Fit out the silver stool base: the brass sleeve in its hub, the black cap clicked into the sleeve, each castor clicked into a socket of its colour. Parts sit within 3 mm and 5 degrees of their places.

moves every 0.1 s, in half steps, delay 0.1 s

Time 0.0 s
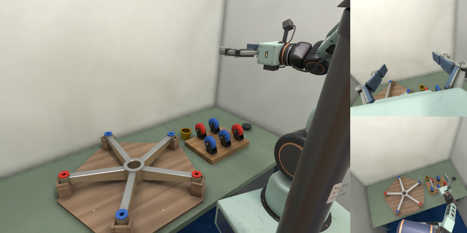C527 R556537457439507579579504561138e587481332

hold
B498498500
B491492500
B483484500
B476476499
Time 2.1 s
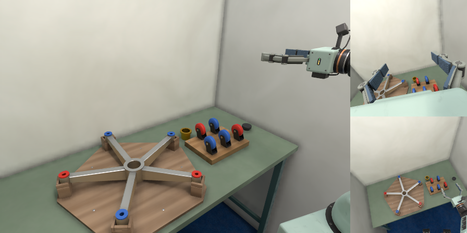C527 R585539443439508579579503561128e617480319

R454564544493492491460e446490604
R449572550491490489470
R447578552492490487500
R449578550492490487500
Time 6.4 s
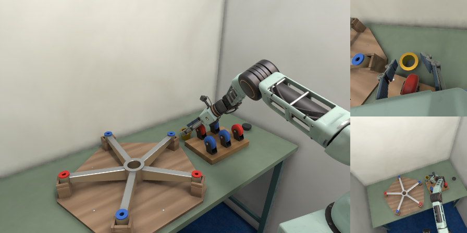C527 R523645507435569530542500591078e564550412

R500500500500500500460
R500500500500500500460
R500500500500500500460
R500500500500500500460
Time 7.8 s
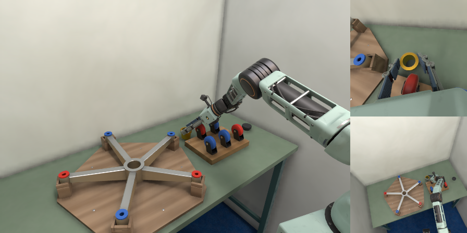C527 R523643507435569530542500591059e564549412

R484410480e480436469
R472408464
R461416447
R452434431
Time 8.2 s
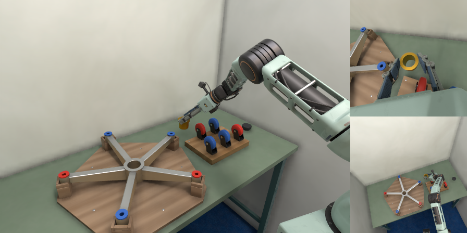C527 R518624501435569531543500590059e560535405

R445452422
R440470416e468446433
R437480411
R435490411
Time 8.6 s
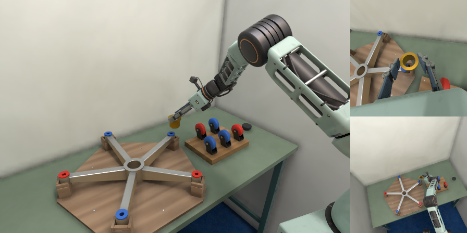C527 R506615484435569531543500590059e554520391

R437496411
R439502409
R437504409498500500500e477476443
R437506411
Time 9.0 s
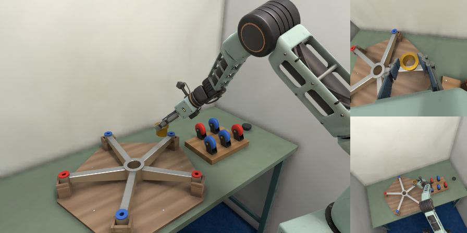C527 R492615464435569531543500590059e550511378

R437508411
R439510411500500500500
R439512411
R442514418e476498451
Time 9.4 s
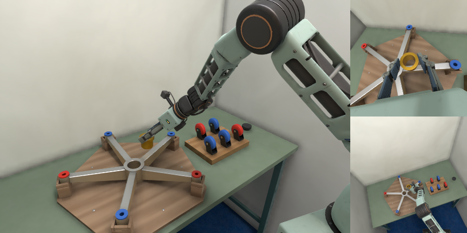C527 R478617445435570531543500590059e545507366

R449516425
R464520447
R480518469
R492510487
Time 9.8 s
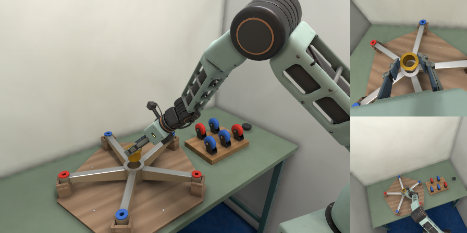C527 R468621431435570531543500590059e540508356

hold
hold
R499508494
R500518488
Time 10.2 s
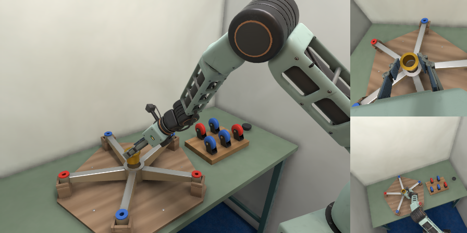C527 R468622430435570531543500590059e539509356

R501520490
R501516496
R502516500
R502518500
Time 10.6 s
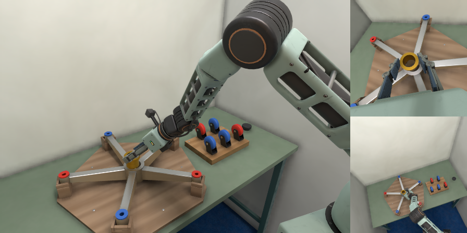C527 R467626428435569531543500590059e537511355

R502524498
R502530498
hold
R502528498499502494512
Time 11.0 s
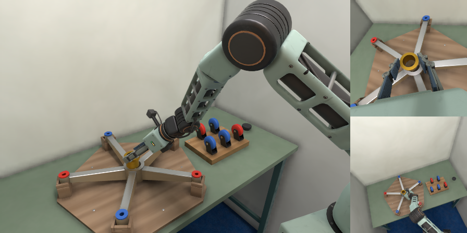C527 R467626428433568531543501590059e536512355

hold
R496516499501500496500
hold
R500496498
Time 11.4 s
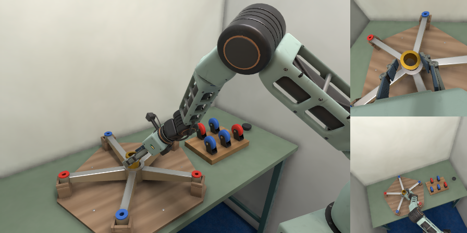C527 R468629428435570531544500590072e535514355

R500478498
R500460500
R500464502
R500482502500500500500
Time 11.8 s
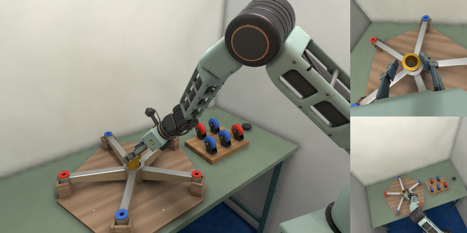C527 R467624428435570531543500590072e538510355

R498494502
hold
hold
R500500500500500500472
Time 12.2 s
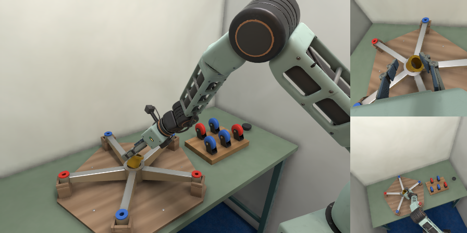C527 R467622428435570531543500590072e539509355

hold
hold
hold
hold
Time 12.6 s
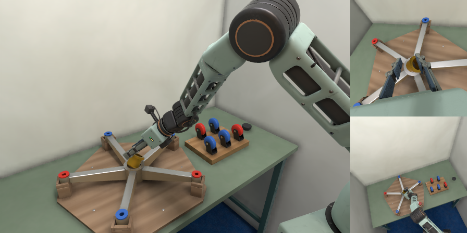C527 R467622428435570531543500590043e539508355

hold
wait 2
R503498504494500503528
R509496509487502506500
R512494514481504510500
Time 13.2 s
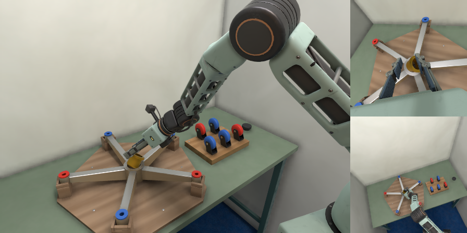C527 R468622429434570529544503590048e540508356

R512496514476504513500e517502541
R512498518472504515500
R514502518470504514500
R516504518470506516500
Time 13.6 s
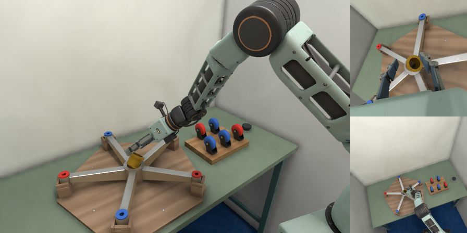C527 R470621432429567519545524586072e544509365

R514506516470506516500
R512508514472504515500
R512508514476504513500
R511508511481504510500
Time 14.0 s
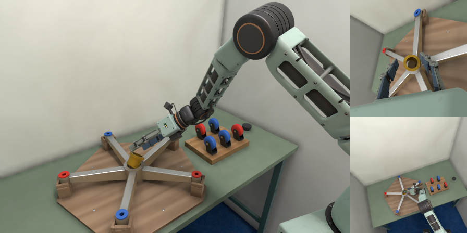C527 R474623436422562507545547576072e547513376

R507506507487502506500
R503502504
hold
R500502500500500500500
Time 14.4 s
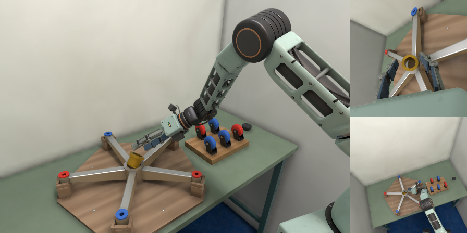C527 R475624437419559504543555571072e548516381

hold
R500500500
hold
R498502500
R495512495498500502500
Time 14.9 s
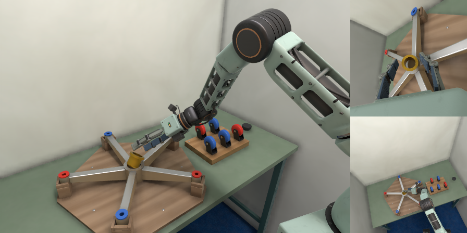C527 R475624437419559504544555571072e548516381

R489522491493500505500
R487524488
R489520489
R495510493
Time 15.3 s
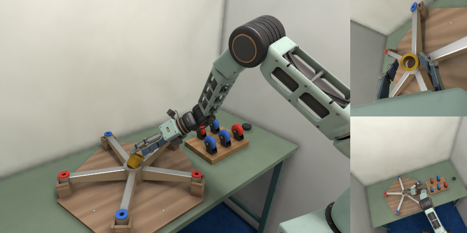C527 R473628435418557502542558569072e547519383

R498504498e493504495
hold
R500500500500500500460
R500500502500500500460
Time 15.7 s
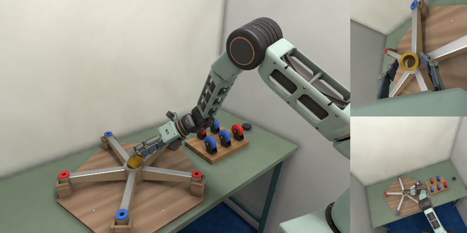C527 R472629434418557502542558570072e546520383

R500500500500500500460
R500500500500500500460
R500500500500500500490
R500500500500500500490
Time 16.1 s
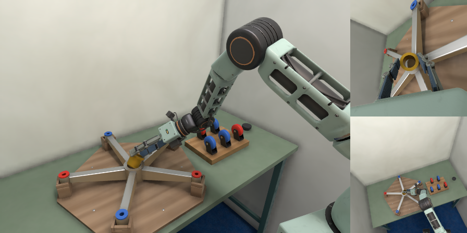C527 R472629435418557502542558570059e546520383

R500500500500500500490
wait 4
R502496500
R504492502
R505486507502500498500
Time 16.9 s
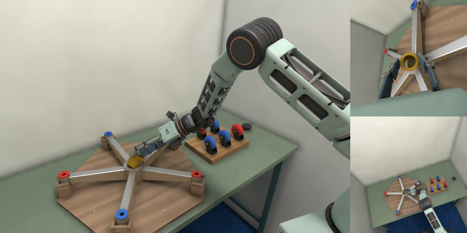C527 R472629435418557502542558569059e546520383

R505480507
R503476504507498495500
R500476498511498489500
R493478493518498486500
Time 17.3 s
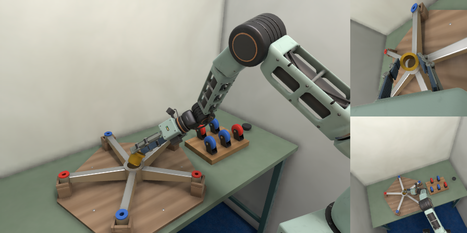C527 R473626436419559503543555571059e547517381

R491482489520496482500
R489486489523496479500
R489488489525496479500
R489492489525496479500
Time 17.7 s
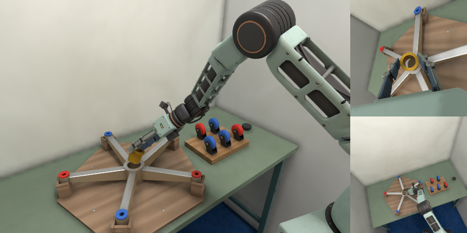C527 R471623434428569511548537579059e546511371

R489494489525498479500
R489496489525498479500e482492449
R490498487523496481500
R491500489518496484500
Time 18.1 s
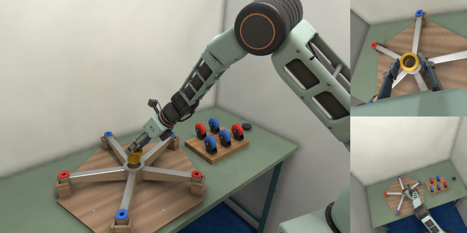C527 R469622431440576524550513585059e543507361

R493498493514498488500
R496498498509500493500
R498498498504500497500
hold
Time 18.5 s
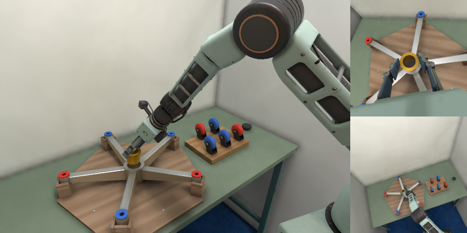C527 R467622430447579531549499587059e541507355

hold
hold
R502508500
R504516501
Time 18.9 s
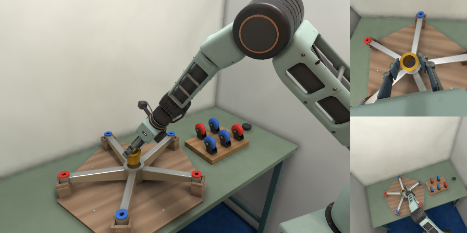C527 R467622430448579532549498587059e541507354

R504516501
R502512500
R500512498
R500514498
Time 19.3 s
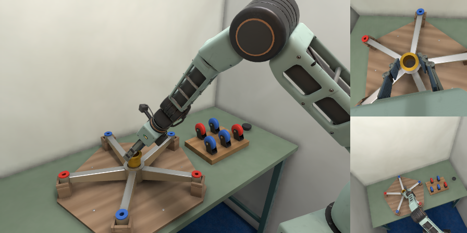C527 R468625430448579532549498587059e540509356

R500514498
R502514498
hold
R502504500500500498512
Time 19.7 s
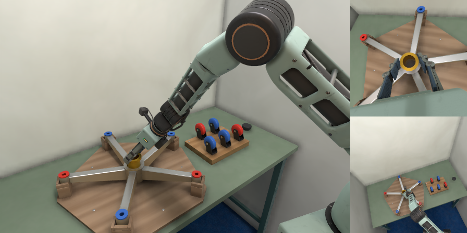C527 R468628430447579532549498587059e538510356

R502500500
hold
hold
R500496500
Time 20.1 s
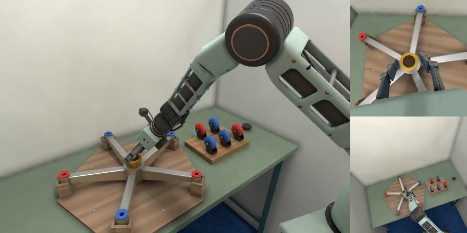C527 R468628430448579532549497587071e538511356

R500478500
R500462500500500502500
R500468502498500502500
R500484502496500501500
